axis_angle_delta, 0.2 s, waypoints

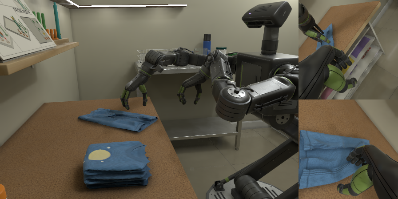R 621 -24 860, -3 -2 -100, 97 25 -4, 65, tips 15 7 124, 21 86 125, 4 87 125, -12 87 122, -28 89 109. L 375 -9 867, 2 -2 -100, -91 42 -3, 33, tips 15 -23 124, 21 -71 125, 4 -71 125, -12 -71 122, -28 -73 110. Base. Camera 687 977 1187, -12 -95 -29, -99 13 -2

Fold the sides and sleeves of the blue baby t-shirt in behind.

right position: -0.3 1.0 -0.7; rotation: -0.02 0.22 0.98 5.9; gripper: 6.5; thumb: 0.0 0.0 0.0; index: 0.0 0.0 0.0; middle: 0.0 0.0 0.0; ring: 0.0 0.0 0.0; little: 0.0 0.0 0.0
left position: 0.0 0.0 0.0; rotation: 0.07 1.00 -0.06 0.1; gripper: 3.3; thumb: 0.0 0.0 0.0; index: 0.0 0.0 -0.1; middle: 0.0 0.0 0.0; ring: 0.0 0.0 0.0; little: 0.0 0.0 0.0
base: 0.0 0.0 0.0
